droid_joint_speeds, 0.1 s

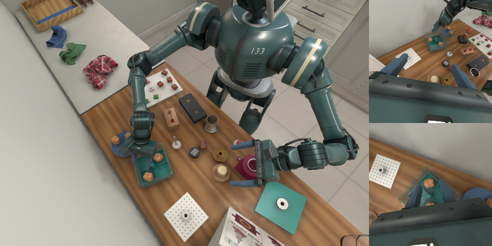R joints 75 27 -72 79 -122 72 30, 641 -115 132, 50 14 -86, 33 -94 4, 44. L joints 39 49 -13 116 -91 77 -23, 479 189 268, 43 -71 -56, -88 -46 -10, 110. Torso joints 417. Base. Camera 688 193 866, -35 -33 -88, -58 81 -7

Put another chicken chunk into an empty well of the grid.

[0.09, 0.32, 0.03, 0.13, 0.42, 0.17, -0.87, 0.60, -0.01, 0.00, 0.01, -0.01, 0.01, 0.00, -0.01, 0.00, 0.000, 0.000, 0.000, 0.00]
